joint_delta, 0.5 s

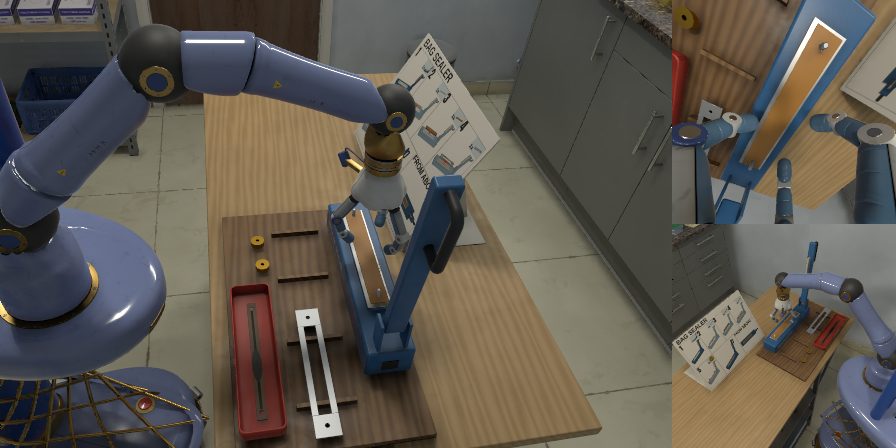R joints -22 38 1 73 -3 69 2, 574 202 126, 1 -4 -100, 93 37 0, 64, tips 0 -40 140, 34 20 140, -34 20 140. Torso joints 457. Base. Camera 619 -518 818, -11 72 -68, 97 21 7

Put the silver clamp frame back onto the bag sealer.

R500500500500500500500578t500458506i537521506m463520506 B500500500
